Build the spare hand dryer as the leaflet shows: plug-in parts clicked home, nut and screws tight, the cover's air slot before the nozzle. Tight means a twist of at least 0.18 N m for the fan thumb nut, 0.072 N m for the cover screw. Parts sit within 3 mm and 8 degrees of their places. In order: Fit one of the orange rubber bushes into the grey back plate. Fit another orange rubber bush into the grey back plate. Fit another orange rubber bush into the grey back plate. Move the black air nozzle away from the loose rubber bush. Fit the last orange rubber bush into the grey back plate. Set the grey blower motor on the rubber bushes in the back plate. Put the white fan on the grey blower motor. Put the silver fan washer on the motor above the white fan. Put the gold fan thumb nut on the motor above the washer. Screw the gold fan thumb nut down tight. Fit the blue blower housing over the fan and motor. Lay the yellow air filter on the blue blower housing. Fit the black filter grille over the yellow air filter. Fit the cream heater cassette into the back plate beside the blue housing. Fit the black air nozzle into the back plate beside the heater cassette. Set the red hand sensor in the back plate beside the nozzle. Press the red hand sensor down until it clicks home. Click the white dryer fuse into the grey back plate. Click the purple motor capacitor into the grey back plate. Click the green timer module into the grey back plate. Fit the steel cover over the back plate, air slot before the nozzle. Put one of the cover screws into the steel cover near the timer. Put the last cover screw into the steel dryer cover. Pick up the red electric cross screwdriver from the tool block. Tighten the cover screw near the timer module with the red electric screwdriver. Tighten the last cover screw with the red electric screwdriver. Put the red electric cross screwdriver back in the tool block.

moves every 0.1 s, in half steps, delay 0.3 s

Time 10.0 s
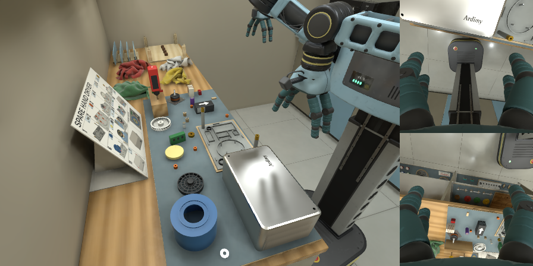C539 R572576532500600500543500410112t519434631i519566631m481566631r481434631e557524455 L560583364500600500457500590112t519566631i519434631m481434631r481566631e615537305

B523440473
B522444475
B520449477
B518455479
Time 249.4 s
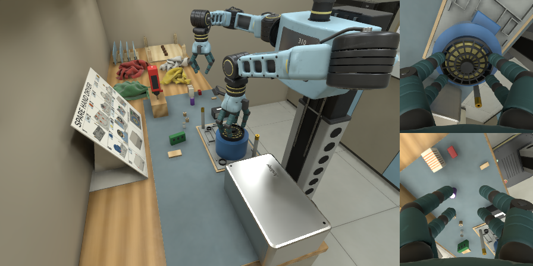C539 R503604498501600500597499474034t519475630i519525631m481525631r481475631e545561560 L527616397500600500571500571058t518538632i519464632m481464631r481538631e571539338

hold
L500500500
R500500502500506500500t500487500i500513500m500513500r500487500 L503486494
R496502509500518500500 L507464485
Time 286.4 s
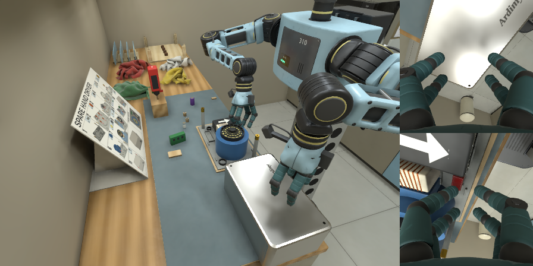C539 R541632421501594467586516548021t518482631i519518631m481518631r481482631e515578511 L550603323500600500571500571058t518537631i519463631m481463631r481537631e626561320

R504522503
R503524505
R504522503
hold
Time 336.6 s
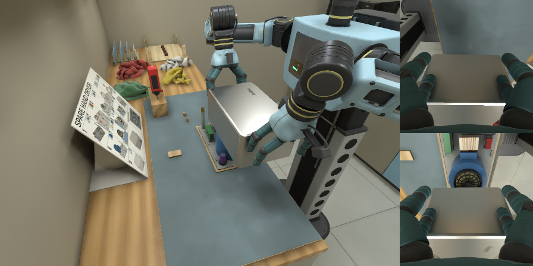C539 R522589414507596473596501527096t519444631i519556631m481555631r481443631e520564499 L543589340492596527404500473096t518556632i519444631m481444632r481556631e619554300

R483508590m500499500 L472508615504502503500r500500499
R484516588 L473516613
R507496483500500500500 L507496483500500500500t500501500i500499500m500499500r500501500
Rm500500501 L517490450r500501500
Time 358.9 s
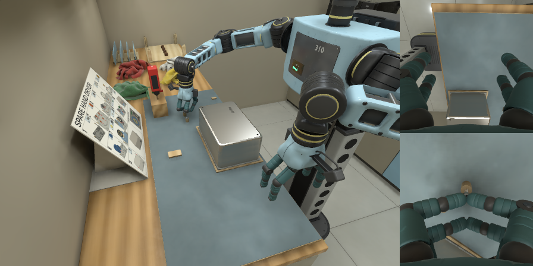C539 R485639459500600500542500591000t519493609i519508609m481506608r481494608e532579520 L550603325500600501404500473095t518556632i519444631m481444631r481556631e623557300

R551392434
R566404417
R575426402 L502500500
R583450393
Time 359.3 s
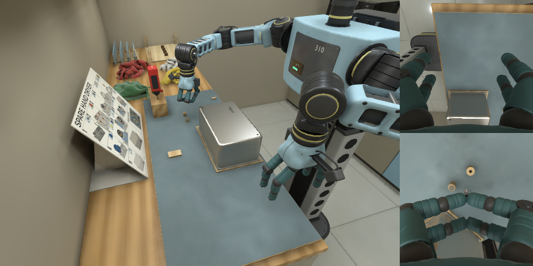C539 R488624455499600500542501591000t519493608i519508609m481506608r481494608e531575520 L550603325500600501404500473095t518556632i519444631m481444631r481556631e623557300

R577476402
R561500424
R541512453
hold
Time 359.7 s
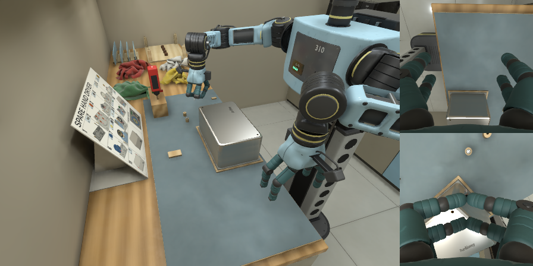C539 R499612439499600500542500591000t519493608i519508609m481506608r481494608e526572512 L550604325500600501404500473095t518556632i519444631m481444631r481556631e622557300

R510506492
hold
hold
hold
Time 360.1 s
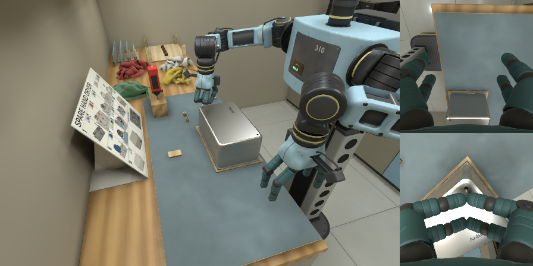C539 R506613431500600500542500591000t519493608i519508609m481506608r481494608e523573504 L550604324500600501404500473095t518556632i519444631m481444631r481556631e623557300

hold
hold
R501500504
hold
R501500504
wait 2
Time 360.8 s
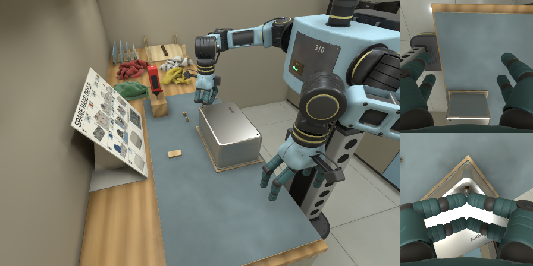C539 R506613431500600500542500591000t519493608i519508609m481506608r481494608e523574504 L550604325500600501404500473095t518556632i519444631m481444631r481556631e623557300

R501502504
R501504506
R501506506
R501506504
R502506502
R502506502
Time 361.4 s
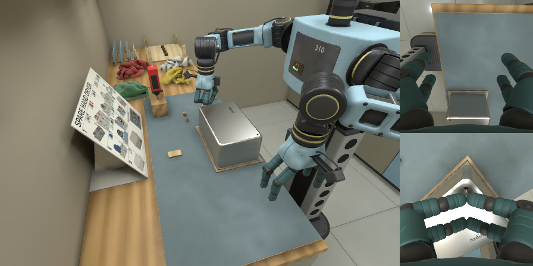C539 R506614431500600500542500591000t519493608i519508609m481506608r481494608e523574505 L550604324500600501404500473095t518556632i519444631m481444631r481556631e623557300

R500506502
R502506502
hold
hold
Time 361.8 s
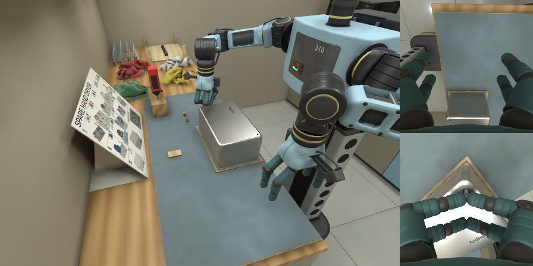C539 R506615431500600500542500591000t519493608i519508609m481506608r481494608e523574505 L550604325500600501404500473095t518556632i519444631m481444631r481556631e623557300

hold
hold
R502502500
R502504500
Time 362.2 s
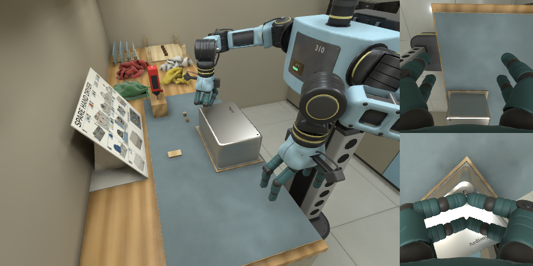C539 R505616432500600500542500591000t519493608i519508609m481506608r481494608e523575505 L550604324500600501404500473095t518556632i519444631m481444631r481556631e623557300

R502506500
R502508500
R502510500
R502510500
R502508502
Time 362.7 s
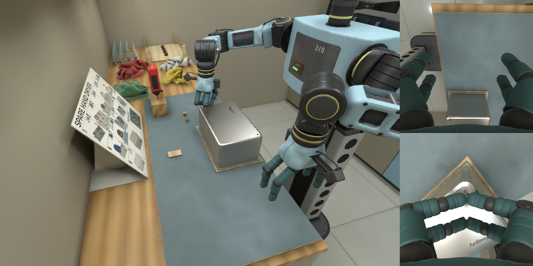C539 R505616431500600500542500591000t519493608i519508609m481506608r481494608e523575505 L550604325500600501404500473095t518556632i519444631m481444631r481556631e623557300

R502504502
hold
hold
Rt500503499i500495497m500497498r500503498
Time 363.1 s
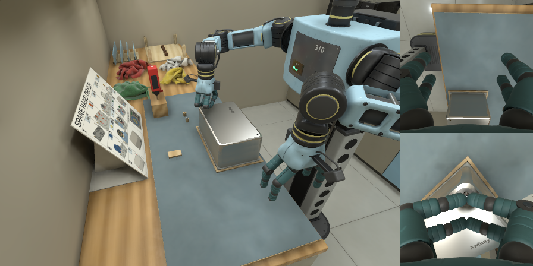C539 R506618431500600500542500591000t519493609i519508609m481506608r481494608e523575505 L550604324500600501404500473095t518556632i519444631m481444631r481556631e623557300

Rt500501500i500498499m500499500r500501500
Rt500499500i500501500m500501500r500499500
Rt500497500i500504500m500503500r500497500
Rt500494500i500506500m500505500r500495500
Rt500492500i500508500m500508500r500492500
Rm500507501r500493501
Rr500495501
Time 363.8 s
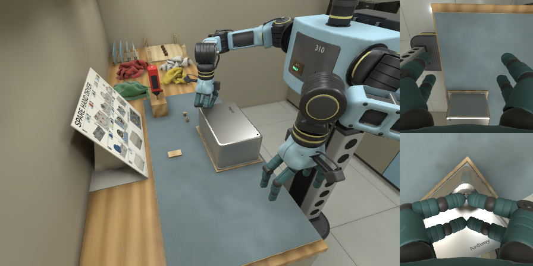C539 R506618431500600500542500591003t519491609i519510609m481508608r481492608e523575505 L550604325500600501404500473095t518556632i519444631m481444631r481556631e623557300

Rm500503500
Rm500502500
Rr500499500
hold
hold
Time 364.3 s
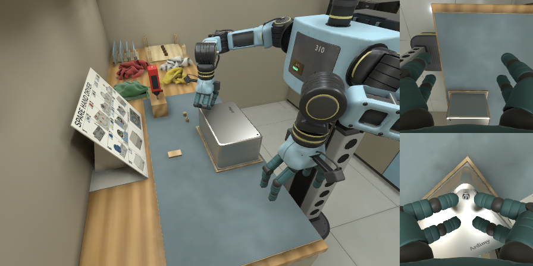C539 R506618431500600500542500591017t519484609i519517609m481516609r481484609e523575505 L550604325500600501404500473095t518556632i519444631m481444631r481556631e623557300

hold
R499476504
R494456509t500499500r500499500
R470442529
R448450551
R428488568
R426532572
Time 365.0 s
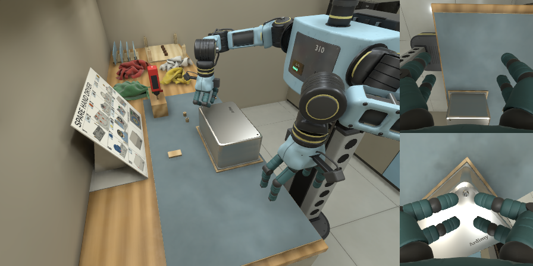C539 R505614432500600500542500591017t519483609i519517609m481517609r481483609e523574505 L550604324500600501404500473095t518556632i519444631m481444631r481556631e623557300

R436576561
R450604550
R467618533
R482618521
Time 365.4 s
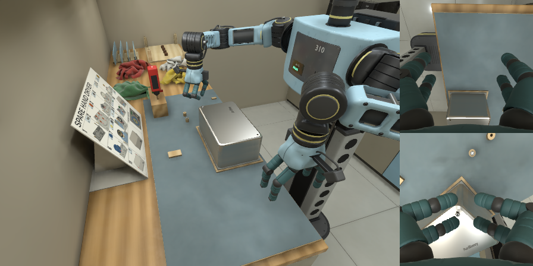C539 R493615443500600499542500591018t519483609i519517609m481517609r481483609e525573511 L550604325500600501404500473095t518556632i519444631m481444631r481556631e623557300

R492602511
R499580506
R502548502
R504524503
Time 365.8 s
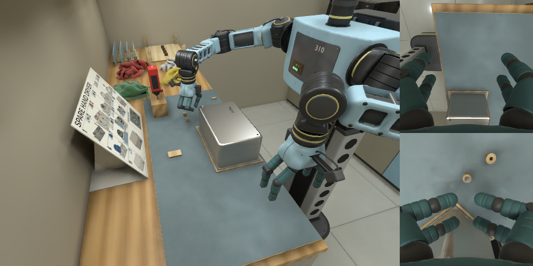C539 R488631447501600500542500591018t519483609i519517609m481517609r481483609e527577513 L550604325500600501404500473095t518556632i519444631m481444631r481556631e623557300

hold
hold
hold
R500506500
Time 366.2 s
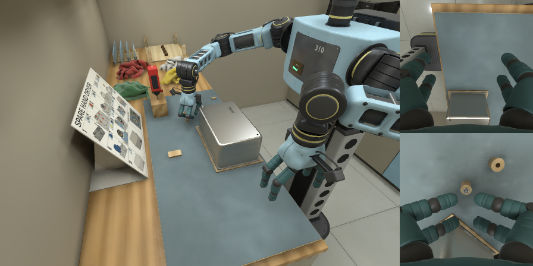C539 R488639448500600500542500591018t519483609i519517609m481517609r481483609e528581513 L550604325500600501404500473095t518556632i519444631m481444631r481556631e623557300

R500514498502502502500
R500520498
R502520500
R502514502500500500500
hold
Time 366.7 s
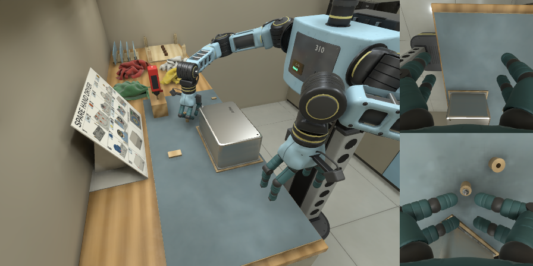C539 R488641447499600500542500591018t519483609i519517609m481517609r481483609e528582512 L550604325500600501404500473095t518556632i519444631m481444631r481556631e623557300

hold
Rt500505500i500495500m500495500r500505500
hold
R502498500t500505500i500495500m500495500r500505500
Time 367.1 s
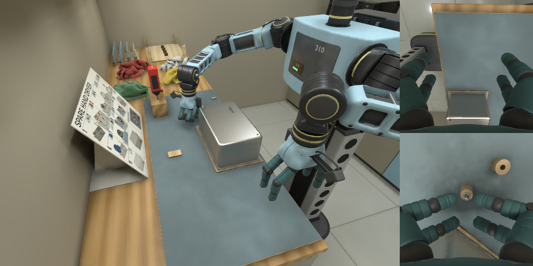C539 R488643447499600500542500591018t519483609i519517609m481517609r481483609e529582512 L550604325500600501404500473095t518556632i519444631m481444631r481556631e623557300

Rt500505500i500495500m500495500r500505500
Rt500505500i500495500m500495500r500505500
Rt500505500i500495500m500495500r500505500
Rt500505500i500495500m500495500r500505500
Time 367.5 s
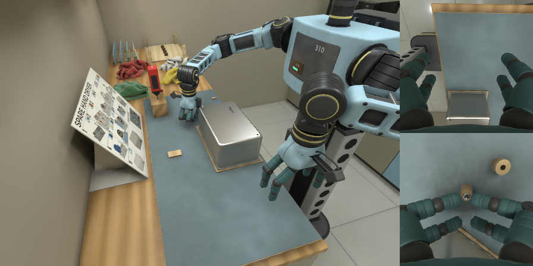C539 R488643447499600500542500591008t519488609i519512609m481512609r481488609e528582512 L550604325500600501404500473095t518556632i519444631m481444631r481556631e623557300

Rt500500499i500499500m500499500r500501500
Rt500502498i500497497m500498498r500502498
Rt500503497i500494495m500496496r500504496
Rt500504497m500495496r500505496
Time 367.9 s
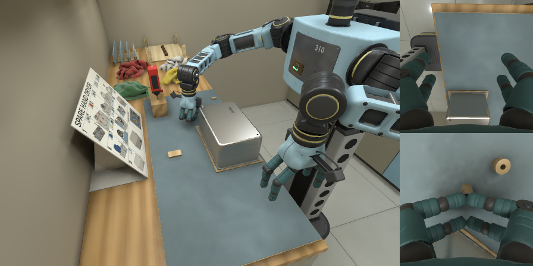C539 R488643447499600500542500591000t519493609i519508609m481507609r481493609e528582512 L550604325500600501404500473095t518556632i519444631m481444631r481556631e623557300

hold
hold
R502488502
R502478502
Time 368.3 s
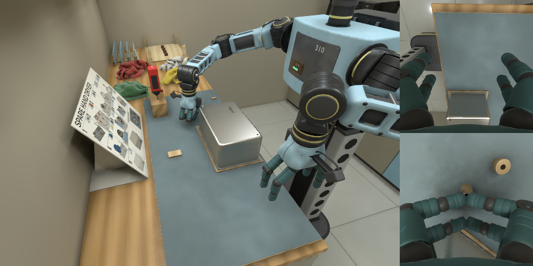C539 R488643447499600500542500591000t519492609i519508609m481506608r481494608e528582512 L550604325500600501404500473095t518556632i519444631m481444631r481556631e623557300

R502466502
R502456500
R505434497
R510412492e490464500
